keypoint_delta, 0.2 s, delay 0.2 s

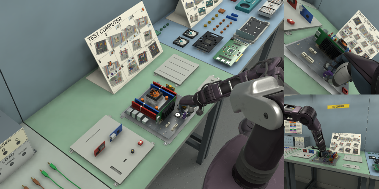R 192 1009 860, 0 100 0, -80 0 60, 14, tips 12 26 104, 19 52 105, 2 52 105, -9 35 48, -18 34 44. Base. Camera 1043, 0 72 70, 100 0 0

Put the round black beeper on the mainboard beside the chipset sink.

R500497500503501498496501503t501499500i500502500m502501500r500499505l501499503 B500500500
